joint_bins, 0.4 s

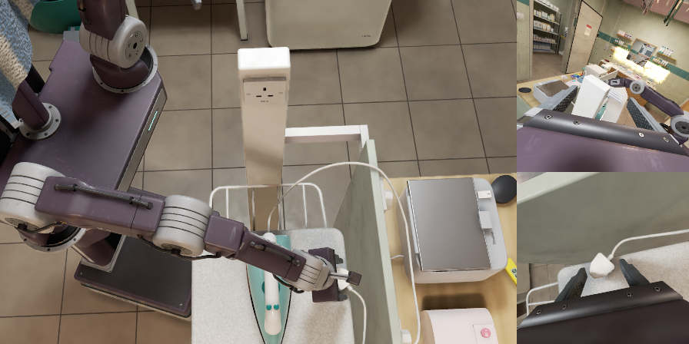R joints -4 78 50 22 33 148, 653 -87 918, 34 23 -91, 35 -93 -11, 73. L joints 80 7 120 55 111 52, 281 283 1357, 65 -73 -22, -71 -68 17, 110. Torso joints 793. Camera 563 -398 2196, -12 37 -92, 96 29 -1

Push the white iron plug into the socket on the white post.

128 128 127 127 129 129 68 128 128 128 128 128 128 255 128
